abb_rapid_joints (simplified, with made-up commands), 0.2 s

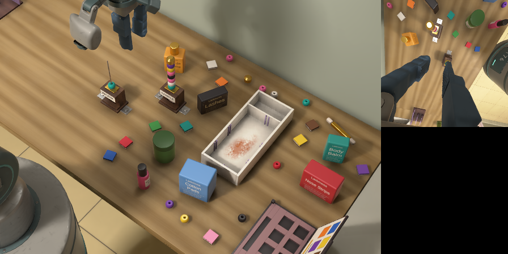R joints -9 15 115 0 50 -87, 484 70 229, 0 0 -100, -100 -9 0, 32. Torso joints 178. Base. Camera -119 -652 1176, 44 39 -81, 66 -75 0
MoveAbsJ [-8.7,14.8,114.5,0.1,50.3,-86.7], v10, fine, tool0;
g_MoveTo 31.7;
Set_torso [177.6];
Set_base [0.0,0.0,0.0];

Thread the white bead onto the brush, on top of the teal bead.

MoveAbsJ [-3.3,19.8,108.7,-0.2,51.1,-91.9], v300, fine, tool0;
Set_base [0.0,0.2,0.0];
